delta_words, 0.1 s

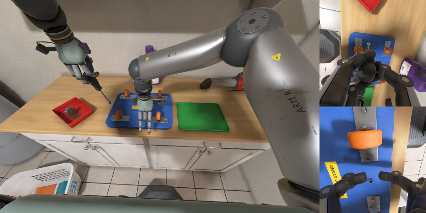R -71 483 370, -1 100 0, -4 0 -100, 20, tips 0 -20 129, 23 103 129, 0 18 130, -23 96 135. L -285 235 393, -4 97 25, -3 -26 97, 24, tips 0 10 144, 23 -3 147, 0 -31 146, -23 11 140. Base. Camera 544, 0 74 68, 100 0 0

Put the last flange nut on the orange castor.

R left 2 away 1 tipaway 0 open 1t500500500i500500500m500501500r500504496 L right 0 tipaway 0 close 15t500486494i500499500m500524492r500500500 B500500500
